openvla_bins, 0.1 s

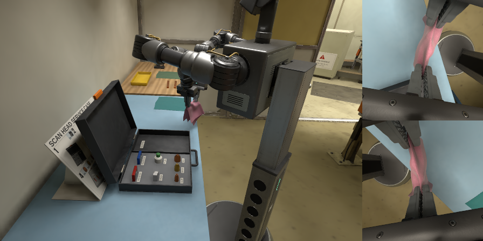R 88 -126 1342, -13 93 34, -84 -28 47, 3. L 39 -93 1276, 6 80 60, 84 28 -46, 6. Base. Camera 697, 3 -88 -47

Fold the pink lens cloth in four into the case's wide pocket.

128 128 128 128 128 128 0 128 128 128 128 128 128 11 128 128 128
